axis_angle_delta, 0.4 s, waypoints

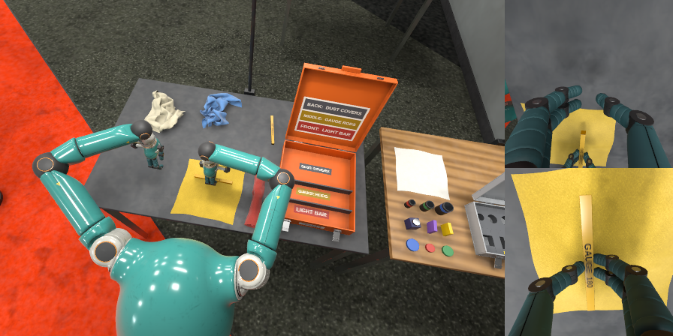R 481 -1 47, -1 -1 -100, -100 3 1, 10, tips 0 -14 145, 12 13 147, -12 13 147. L 493 237 107, 0 -1 -100, 100 0 0, 20, tips 0 19 146, 12 -18 146, -12 -18 147. Base. Camera 5 -207 1124, 46 3 -89, 16 -99 5

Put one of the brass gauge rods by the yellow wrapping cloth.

right position: -1.3 0.8 -1.4; rotation: 0.61 0.79 -0.04 0.2; gripper: 0.0; thumb: 0.0 1.7 -0.8; index: 0.0 -1.3 -0.6; middle: 0.0 -1.4 -0.6
left position: 0.0 0.4 -0.3; rotation: 0.93 -0.31 0.17 0.1; gripper: 2.0; thumb: 0.0 0.1 0.0; index: 0.0 0.0 0.0; middle: 0.0 0.0 0.0
base: 0.0 0.0 0.0
